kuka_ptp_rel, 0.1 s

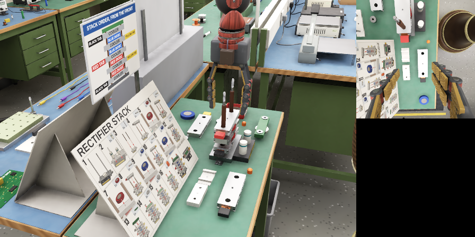R joints 4 16 38 94 -1 32 -73, 559 -35 261, 0 -1 -100, -95 32 0, 73. Torso joints 425. Camera 665 861 703, 3 -88 -48, -100 -2 -2

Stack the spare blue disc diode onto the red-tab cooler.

PTP_REL {A1 -2.80, A2 1.33, A3 -0.04, A4 -1.17, A5 -0.03, A6 -0.12, A7 2.82}
